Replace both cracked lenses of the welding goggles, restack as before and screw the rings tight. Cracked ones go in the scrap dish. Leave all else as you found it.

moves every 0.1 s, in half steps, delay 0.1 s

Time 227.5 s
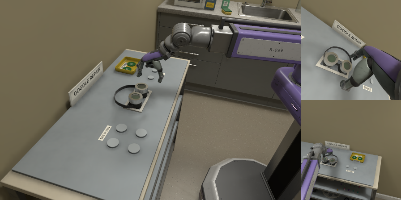C537 R509620456500600500409500541080t514500622i524595622m506595623r492531578l482532570e560571446

R505496504498486501500
R504498503500492500500
hold
hold
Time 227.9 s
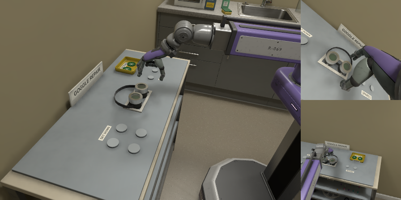C537 R509620457500600500404500529080t514500622i524595622m506595623r492531578l482532570e562570449

hold
hold
hold
hold
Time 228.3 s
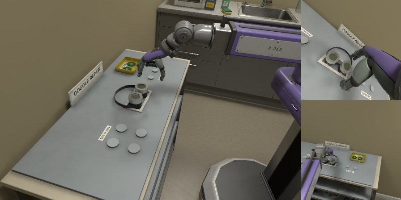C537 R509620457500600500404500529080t514500622i524595622m506595623r492531578l482532570e562570449

R500500500
hold
hold
hold
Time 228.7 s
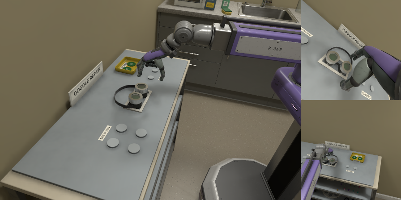C537 R509620456500600500404500529080t514500622i524595622m506595623r492531578l482532570e562571449

done
